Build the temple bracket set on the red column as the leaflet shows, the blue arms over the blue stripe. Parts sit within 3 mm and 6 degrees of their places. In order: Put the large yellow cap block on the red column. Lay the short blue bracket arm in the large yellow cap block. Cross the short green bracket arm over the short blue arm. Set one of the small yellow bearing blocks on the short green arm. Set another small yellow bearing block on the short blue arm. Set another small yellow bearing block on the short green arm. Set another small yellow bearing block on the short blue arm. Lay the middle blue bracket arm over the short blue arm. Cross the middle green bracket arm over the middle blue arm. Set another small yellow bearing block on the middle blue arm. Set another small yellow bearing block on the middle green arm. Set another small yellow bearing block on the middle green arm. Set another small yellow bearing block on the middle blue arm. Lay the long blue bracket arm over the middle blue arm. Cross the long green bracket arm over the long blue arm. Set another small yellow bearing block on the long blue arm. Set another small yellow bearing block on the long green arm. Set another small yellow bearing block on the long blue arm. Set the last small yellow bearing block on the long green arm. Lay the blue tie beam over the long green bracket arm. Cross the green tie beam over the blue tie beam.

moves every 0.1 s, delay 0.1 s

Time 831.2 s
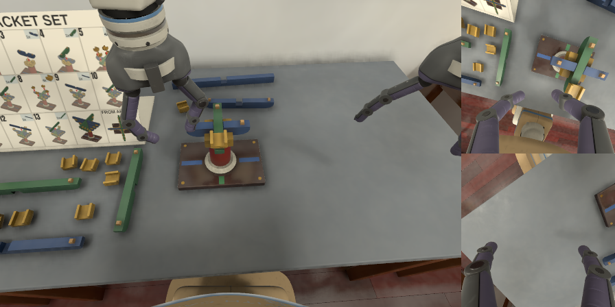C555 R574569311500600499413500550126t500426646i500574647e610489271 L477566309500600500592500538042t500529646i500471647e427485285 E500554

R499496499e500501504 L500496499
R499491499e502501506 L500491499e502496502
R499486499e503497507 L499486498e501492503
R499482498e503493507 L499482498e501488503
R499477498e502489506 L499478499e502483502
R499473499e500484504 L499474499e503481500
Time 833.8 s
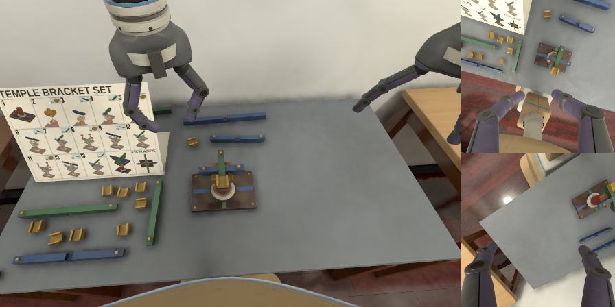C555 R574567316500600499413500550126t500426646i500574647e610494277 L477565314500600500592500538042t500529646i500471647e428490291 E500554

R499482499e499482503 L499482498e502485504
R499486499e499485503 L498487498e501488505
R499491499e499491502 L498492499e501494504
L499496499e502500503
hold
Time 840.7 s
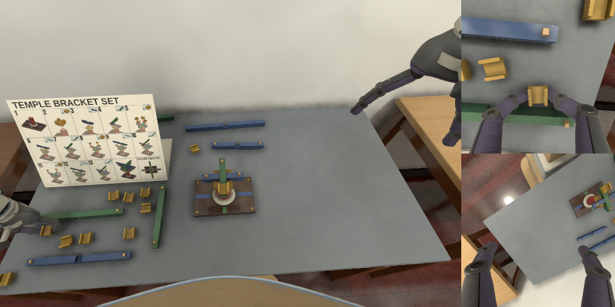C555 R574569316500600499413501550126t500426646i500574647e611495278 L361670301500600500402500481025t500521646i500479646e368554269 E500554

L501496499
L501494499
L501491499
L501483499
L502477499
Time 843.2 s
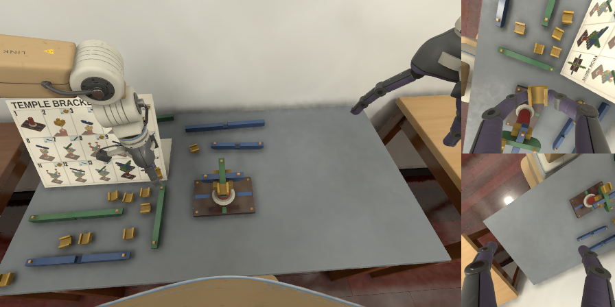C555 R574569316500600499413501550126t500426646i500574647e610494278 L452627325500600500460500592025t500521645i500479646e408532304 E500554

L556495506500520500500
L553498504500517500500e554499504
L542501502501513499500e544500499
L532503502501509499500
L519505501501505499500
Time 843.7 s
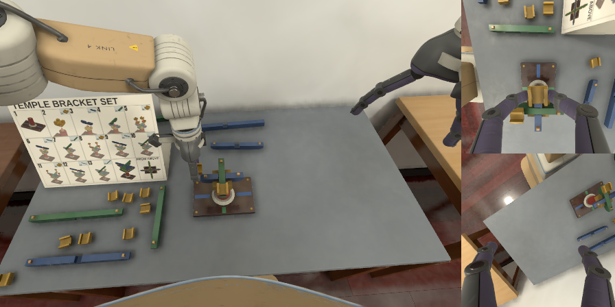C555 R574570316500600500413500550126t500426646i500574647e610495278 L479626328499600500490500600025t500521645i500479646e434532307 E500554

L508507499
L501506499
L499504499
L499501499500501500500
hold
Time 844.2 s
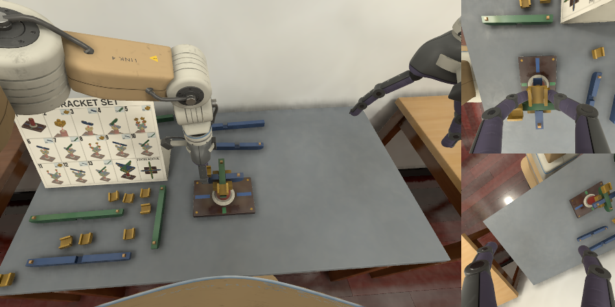C555 R574570316500600499413500550126t500426646i500574647e610495278 L483630329500600500493500600025t500521645i500479646e440534306 E500554

L499499498500500500500
hold
L498499499
L497501499
L497503499
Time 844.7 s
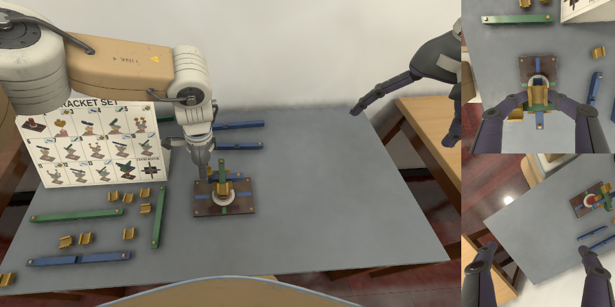C555 R574570316500600500413500550126t500426646i500574647e610495278 L483630329500600500494500600025t500521645i500479646e441535306 E500554

L498504498
L499504498500499500500
L499503498
L499503499
L499503499
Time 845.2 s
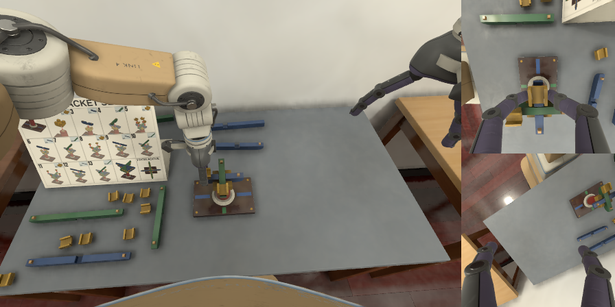C555 R574570316500600499413500550126t500426646i500574647e610495278 L482633329500600500493500600025t500521645i500479646e441537306 E500554

L499502498
L499501498
hold
hold
hold
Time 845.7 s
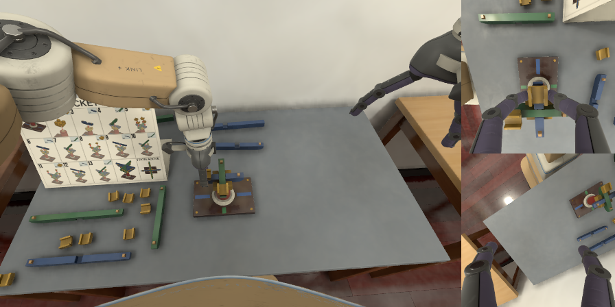C555 R574570316500600499413500550126t500426646i500574647e610495278 L482634329500600500493500600025t500521645i500479646e441537306 E500554

hold
L498499499
L497499499
L497499498
hold
hold
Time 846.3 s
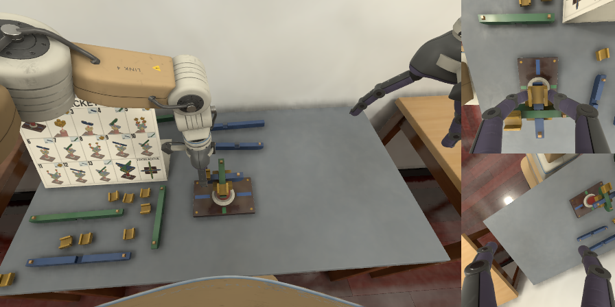C555 R574570316500600499413500550126t500426646i500574647e610495278 L482634329500600500493500600025t500521645i500479646e440537306 E500554

Lt500491497i500514496
Lt500496499i500506499
Lt500501500i500499500
Lt500503500i500497500
Lt500505500i500496500
Li500496500
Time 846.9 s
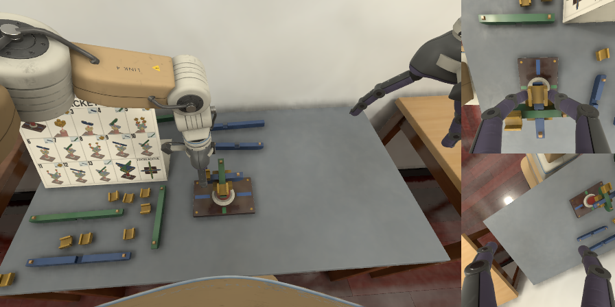C555 R574570316500600499413500550126t500426646i500574647e610495278 L482634329500600500493500600029t500523646i500477647e440537306 E500554

Lt500503500
Lt500502500i500498500
hold
Li500499500
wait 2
E505500
E525500
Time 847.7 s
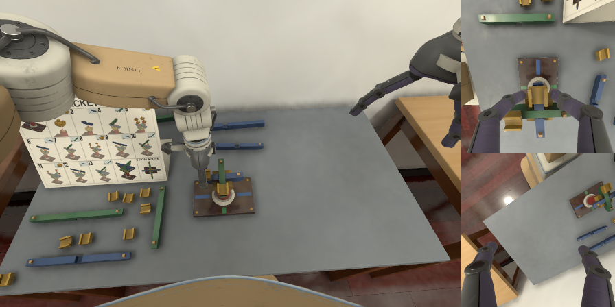C555 R574570316500600499413500550126t500426646i500574647e610495278 L482634328500600500493500600038t500527646i500473647e440537306 E500554

E554500
E578500
E584500
E565500
hold
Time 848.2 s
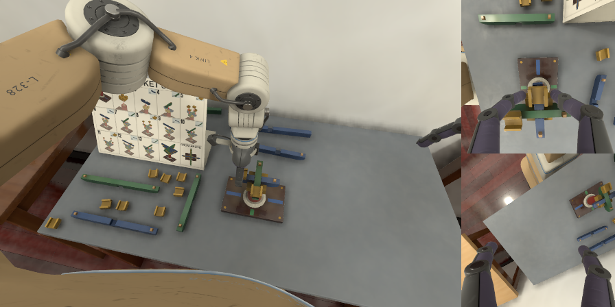C555 R595570290500600499432500573126t500426646i500574647e619495243 L512634330500600500523500597038t500527646i500473647e465537321 E518554

hold
hold
Lt500501500
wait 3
L498495500
L498490500
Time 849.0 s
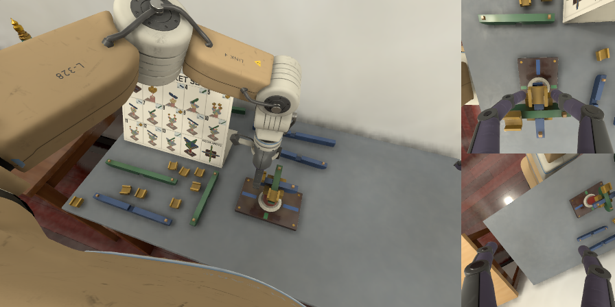C555 R600570281500600499439500579126t500426646i500574647e619495232 L520634328500600500532500595039t500528646i500473647e473537324 E523554

L497484500
L492480500t500501500i500498500
L478482503
L463489505
L449494508
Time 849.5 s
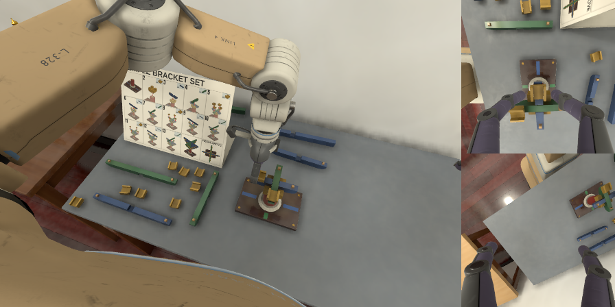C555 R600570281500600499439500579126t500426646i500574647e619495232 L516627329500600500532500595041t500529646i500472647e468532326 E523554

L440498508
L437502505
L436505503499499501500e444498508
L438508502500493502500e450500503
L439510500500486503500
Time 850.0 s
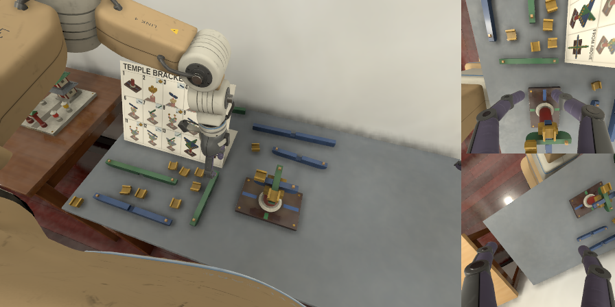C555 R600569281500600499439500579126t500426646i500574647e620494232 L484627333500600500530500595041t500529646i500471647e436529334 E523554

L441512498500481504500
L442514497500478504500
L443516496500476505500
L446516495500476505500
L448516495500476505500
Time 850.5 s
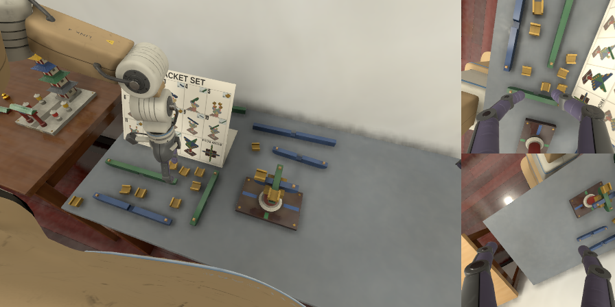C555 R600569281500600499439500579126t500426646i500574647e620494232 L457634332494600499498501600041t500529646i500471647e416534331 E523554

L449516495499475505500
L450517493498474505500
L451517493499474505500
L449518493498474505500
L449517493498474504500e473514480
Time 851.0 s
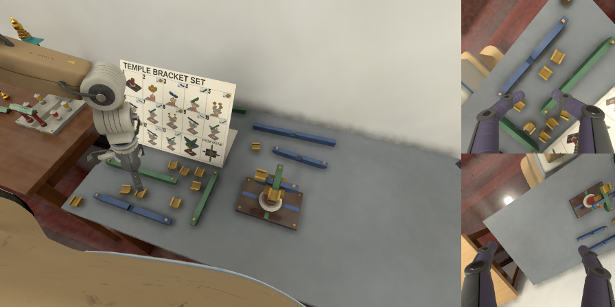C555 R600569281500600499439500579126t500426646i500574647e620494232 L430643330487599493453501588042t500529646i500471647e399540324 E523554

L448516493497474504500e474512479
L447516493497474504500
L448515494497475503500
L445513494497476503500
L445510495497478502500
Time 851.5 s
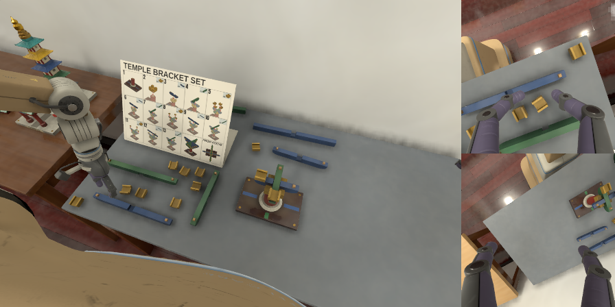C555 R600569281500600499439500579126t500426646i500574647e620495232 L400653326488597479415501553042t500529646i500471647e385545312 E523554

L446508496497480502500
L452505498498484502500
L464501499499489501500
L476499500500493501500
L487498500500497501500
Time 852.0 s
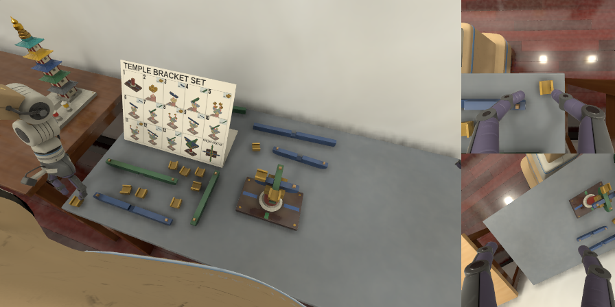C555 R601569281500600499439501579126t500426646i500574647e620495232 L377657325493596472404501528042t500529646i500471647e383547310 E523554

L495498499
hold
L500499499500500500500
hold
hold
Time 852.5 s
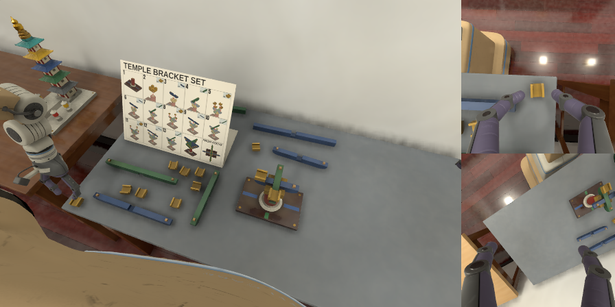C555 R601569281500600499439501579126t500426646i500574647e620495232 L373657325493596471403500525042t500529646i500471647e383548310 E523554

L501498498
hold
L501500498
L501505499
L501510499
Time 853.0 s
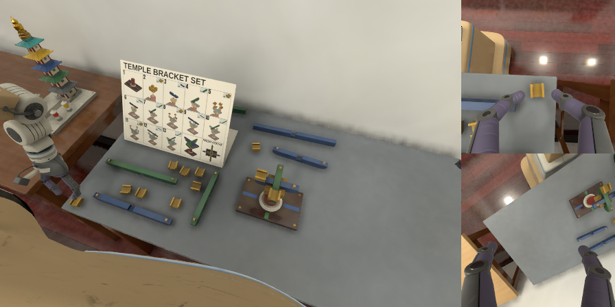C555 R601569281500600499439501579126t500426646i500574647e620495232 L373657325493596471403500525042t500529646i500471647e383548310 E523554

L501515499
L501518498
L501517498
L501514499
L501510499
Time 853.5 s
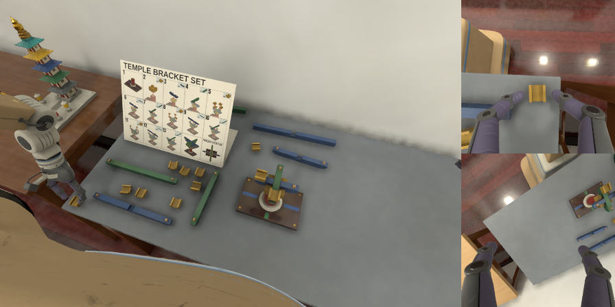C555 R601569281500600499439501579126t500426646i500574647e620495232 L373666325493595471403500525042t500529646i500471647e388555312 E523554

L500506498t500496500i500505500
L500503499
L501501499t500496500i500505500
Lt500496500i500505500
Lt500496500i500505500
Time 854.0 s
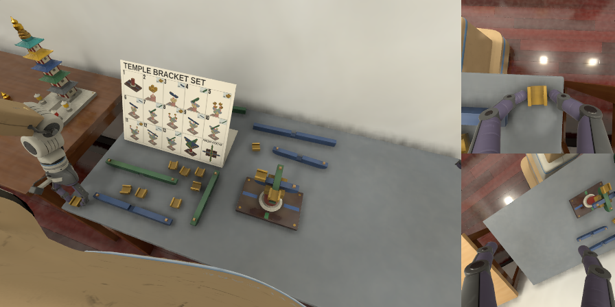C555 R601569281500600499439501579126t500426646i500574647e620495232 L373670325493595471403500525032t500525646i500476647e390558313 E523554

L500498499t500496500i500505500
Lt500499500i500502500
Lt500497499i500507498
Lt500493497i500513495
Lt500489496i500517493
Li500515494
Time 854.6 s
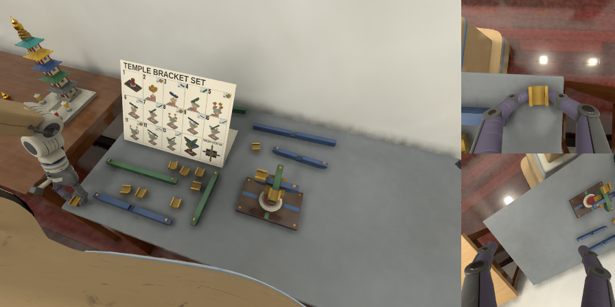C555 R601569281500600499439501579126t500426646i500574647e620495232 L373670325493595471403500525025t500522645i500480646e390558313 E523554

L502498498t500489497i500515495
hold
hold
hold
L501497499
L501496499
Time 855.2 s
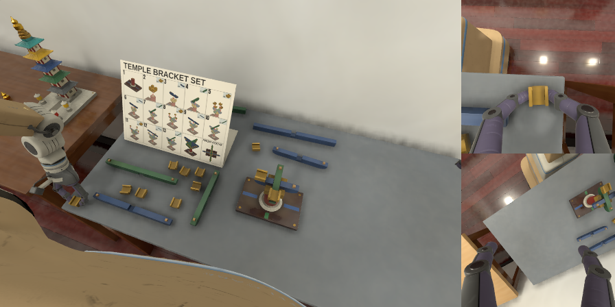C555 R601569281500600499439501579126t500426646i500574647e620495232 L374670325493595471403500525025t500522646i500480646e390558313 E523554

L501494498
L501491498
L501483499
L502475499500499500500
L513471500500495500500
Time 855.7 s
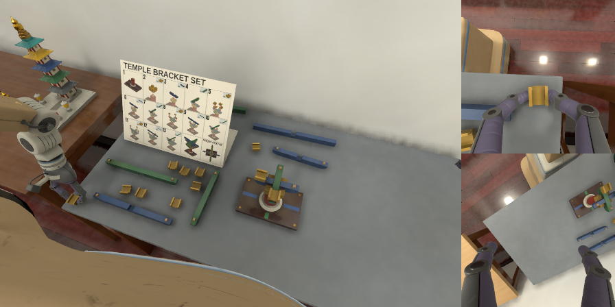C555 R601569281500600499439501579126t500426646i500574647e620495232 L374665325493596471403500525025t500521646i500480646e388555312 E523554

L525471501500490500500
L536471503500484500500
L543472503499479500500
L546473503499475500500
L548472503499472499500
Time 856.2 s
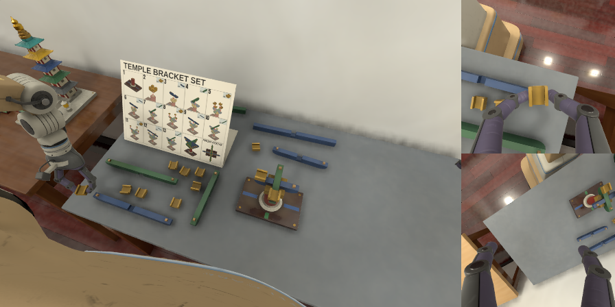C555 R601569281500600499439501579126t500426646i500574647e620495232 L393649327501596471400499494025t500521646i500480646e382545309 E523554

L547472503500472499500
L547472503500472499500
L546472501499474499500
L545471499499476499500
L539474496499480500500
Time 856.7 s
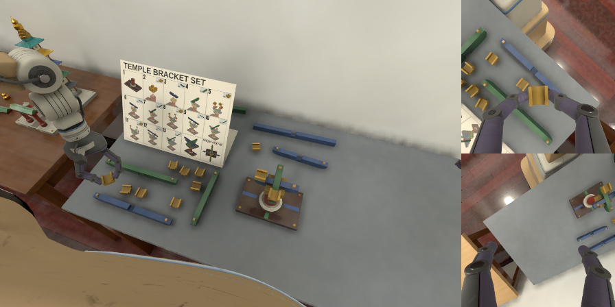C555 R601569281500600499439501579126t500426646i500574647e620494232 L415637329514596474412500452025t500521646i500480646e381542308 E523554

L532478494500485500500e500493501
L521486495500491499500e501494502
L513492496500495499500
L506496497
hold
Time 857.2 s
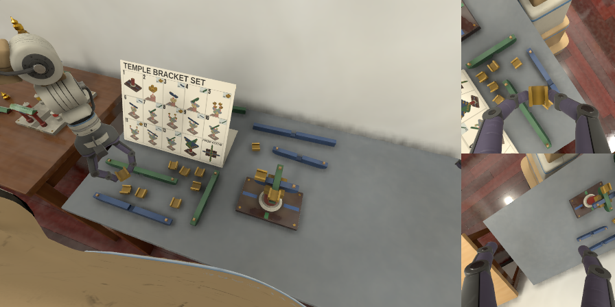C555 R600569282500600499439501579126t500426646i500574647e620494232 L427629327519596478423500436025t500521646i500480646e380539308 E523554

hold
L500499499
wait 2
B500500498
B500501491
B500501481
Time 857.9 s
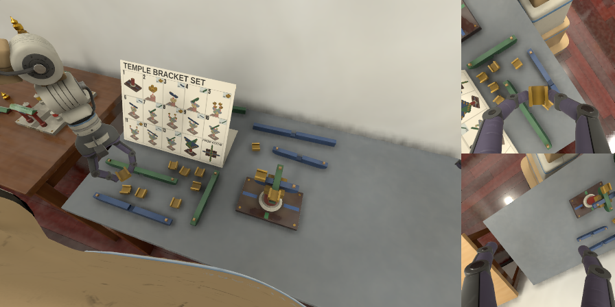C555 R600569281500600499439501579126t500426646i500574647e620494232 L427629327519596477423500436025t500521646i500480646e380539308 E523554

B499502470
B499503460
B499504451
B499504443
B498505435
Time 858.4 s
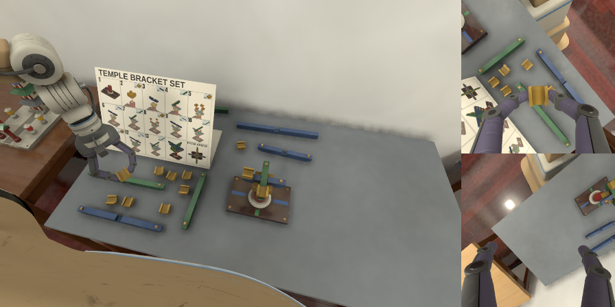C555 R600569281500600499439501579126t500426646i500574647e620494232 L427629327519596477423500436025t500521646i500480646e380539308 E523554

B498505430
B498506423
B499506419
B499507416
B498506417
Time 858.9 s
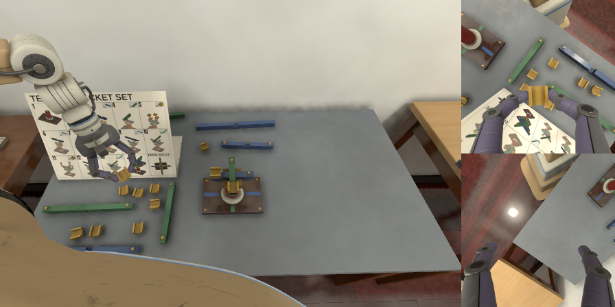C555 R600569281500600500439500579126t500426646i500574647e620495232 L427629327519596477423500436025t500521646i500480646e380539308 E523554

B498506416
B498506418
B498506423
B499506426
B499505431
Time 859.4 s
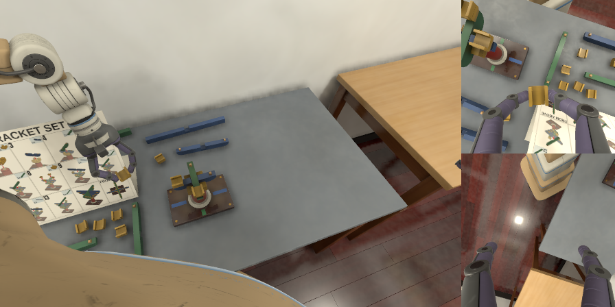C555 R600569281500600500439500579126t500426646i500574647e620495232 L427629327519596477423500436025t500521646i500480646e380539308 E523554

B499505440
B499504447
B499503457
B499502465
B499502476
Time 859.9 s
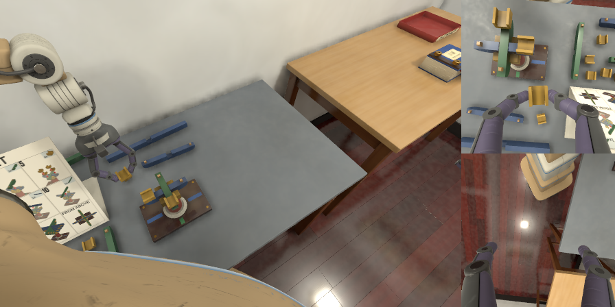C555 R600569281500600499439500579126t500426646i500574647e620495232 L427629327519596477423500436025t500521646i500480646e380539308 E523554

B499501486
hold
hold
hold
hold
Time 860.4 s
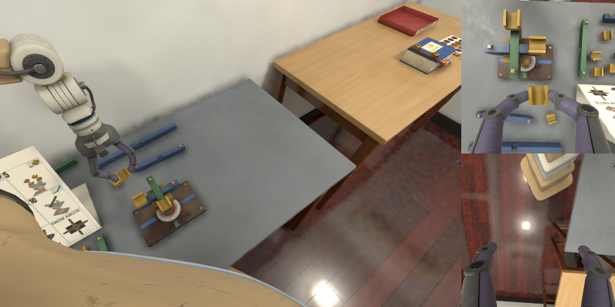C555 R600569282500600499439501579126t500426646i500574647e620494232 L427629327519596477423500436025t500521646i500480646e380539308 E523554

L503497499
L506495499
L514490499500502500500
L521487499500503500500
L528489498500504500500
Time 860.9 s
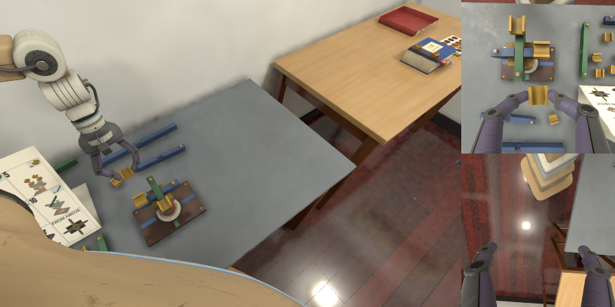C555 R601569281500600499439501579126t500426646i500574647e620494232 L431626327519596477422500437025t500521646i500480646e381539309 E523554

L531493498500504500500
L527501498500504500500
L519508498
L509510498
L503508498
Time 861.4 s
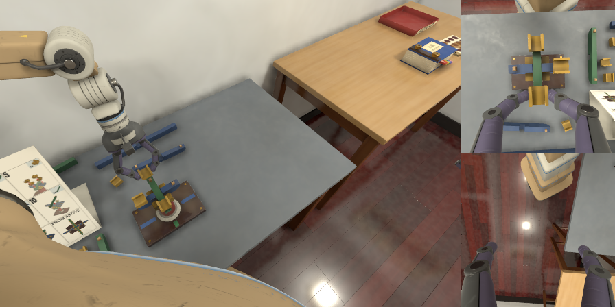C555 R600569281500600499439501579126t500426646i500574647e620494232 L443627327517596476419500442025t500521646i500480646e389540317 E523554

L500506498
L500503499
L500501499
hold
hold
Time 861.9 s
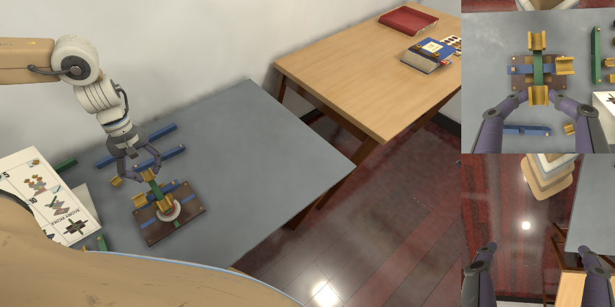C555 R600569281500600499439501579126t500426646i500574647e620494232 L444630326517596476419500442025t500521646i500480646e390542317 E523554

hold
L500500499499501500500
L500501499
L500503498499500501500
L500504498
L500504499
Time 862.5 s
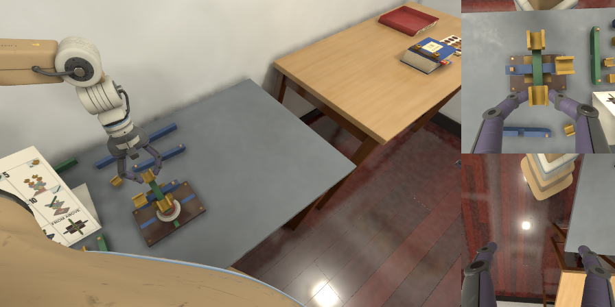C555 R600569281500600499439501579126t500426646i500574647e620494232 L444631326517595474418499442025t500521646i500480646e391542318 E523554

L500503499
L500502499500501500500
L501502499500502500500
hold
L501500499
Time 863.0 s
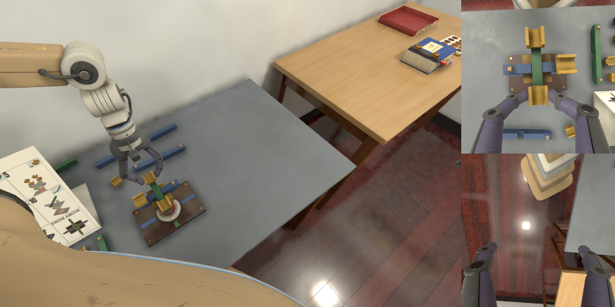C555 R600569281500600499439501579126t500426646i500574647e620494232 L444633326516595474418498443025t500521646i500480646e392543319 E523554

Lt500489496i500514496
hold
hold
Lt500495498i500508498
Lt500500501i500501500
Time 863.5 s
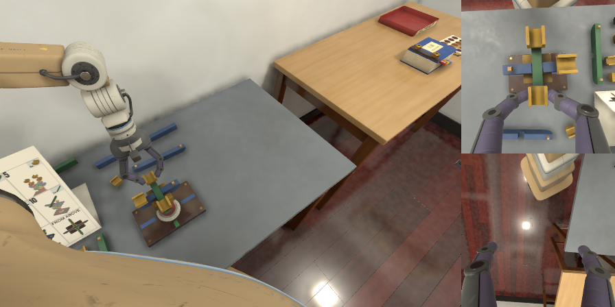C555 R600569281500600499439501579126t500426646i500574647e620494232 L444634326516595474418498443025t500521645i500479647e392543319 E523554

Lt500503500i500498499
Lt500504500i500496499
Lt500506500i500494500
hold
Lt500502500
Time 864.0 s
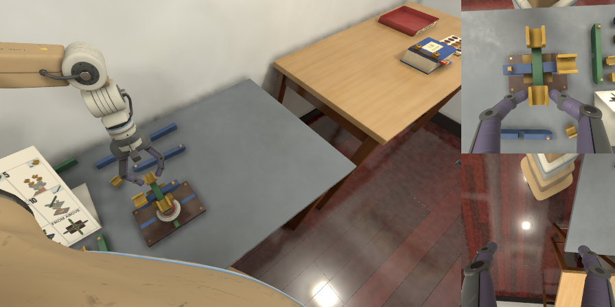C555 R600569281500600499439501579126t500426646i500574647e620494232 L444634326516595474418498443035t500527646i500475646e392543319 E523554

hold
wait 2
L500495498
L500490498
L500484499
L497480500500502500500t500502500i500498500
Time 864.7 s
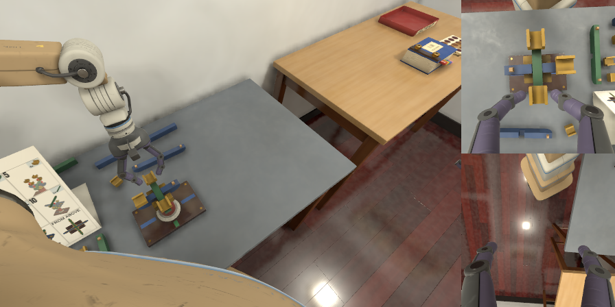C555 R600569281500600499439501579126t500426646i500574647e620494232 L444631326516595474418499443038t500528646i500473647e392543319 E523554

L487479505500507500500e498487500
L476482510500513500500e499482500
L467488515500519500500e502481502
L462494517500523500500e504483505
L461503515500526500500e507493506
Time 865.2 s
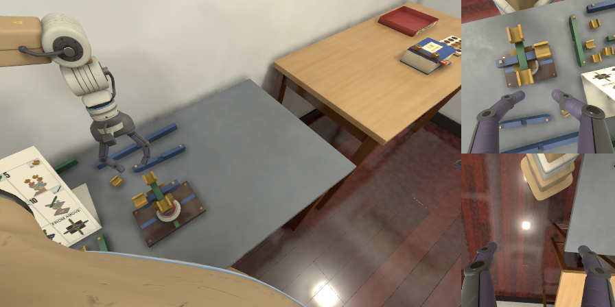C555 R600569281500600499439501579126t500426646i500574647e620494232 L431623333510595471406500466042t500530646i500471647e390534318 E523554

L461511514501528501500e510499507
L465522510501529501500e513503509
L469529509501530501500e515510510
L474533507501529500500
L477536505501529500500
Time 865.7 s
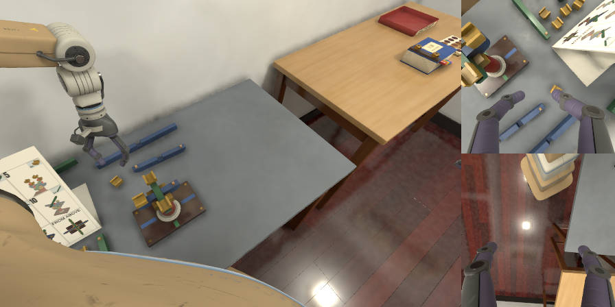C555 R600569281500600499439501579126t500426646i500574647e620495232 L414634338496595470401500512042t500530646i500471647e394535321 E523554

L479538506501528500500
L481537506501525500500e514524506
L483534506501521500500e512525503
L485528505501516500500e510523502
L490517504501509500500e507516500
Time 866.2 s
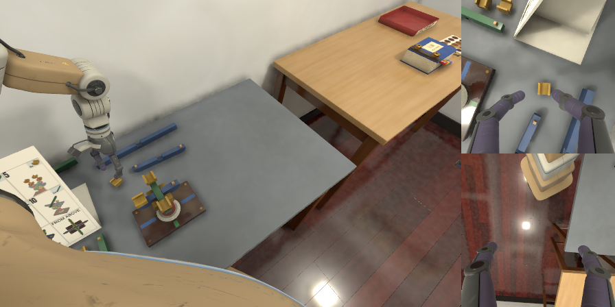C555 R600569281500600499439501579126t500426646i500574647e620495232 L403653342485595474415501553042t500530646i500471647e401546324 E523554

L495508502501504500500e505507500
L498502500501502500500e503503501
hold
hold
hold
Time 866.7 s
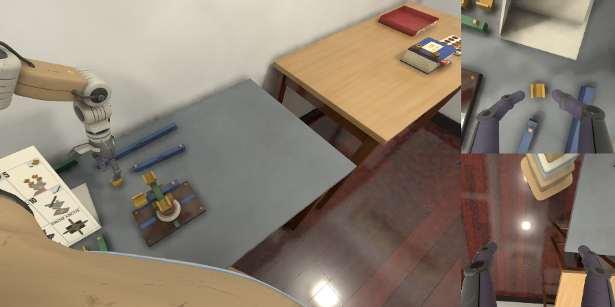C555 R600569281500600499439501579126t500426646i500574647e620494232 L401657343483596476419501559042t500530646i500471647e403550324 E523554

L501503499
L501508499
L501513498
L500517498
L500518498
L501516498
